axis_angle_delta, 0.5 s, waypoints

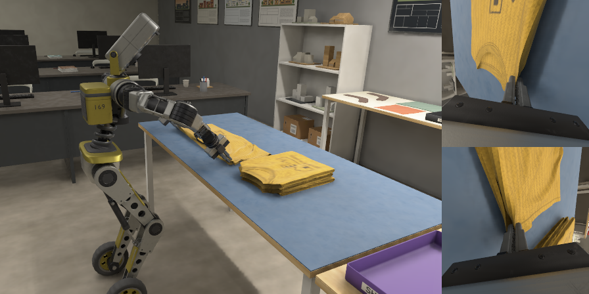R 465 -308 26, 67 0 -75, 75 1 67, 4. L 456 309 27, 67 -1 -74, -74 -1 -67, 4. Base. Camera -357 -1731 646, 45 83 -32, 88 -47 3

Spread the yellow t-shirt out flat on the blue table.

right position: -0.1 0.0 0.0; rotation: -0.83 0.05 0.55 1.0; gripper: 0.1
left position: -0.9 0.0 0.0; rotation: -0.06 0.04 1.00 0.7; gripper: 0.2
base: 0.0 0.0 0.0
